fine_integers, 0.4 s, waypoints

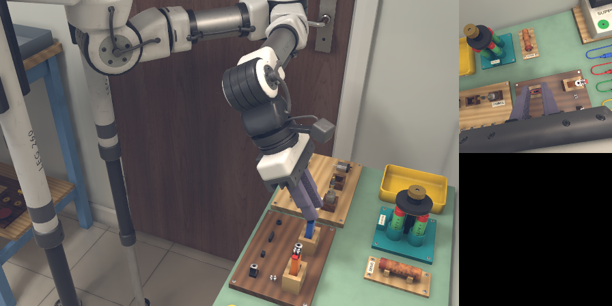R 646 -195 105, 49 -10 -87, -20 -98 0, 21. Camera 633 -784 606, -17 81 -57, 98 20 0
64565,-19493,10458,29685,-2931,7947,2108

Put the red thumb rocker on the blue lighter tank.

64564,-19495,10059,29699,-2898,7929,1144
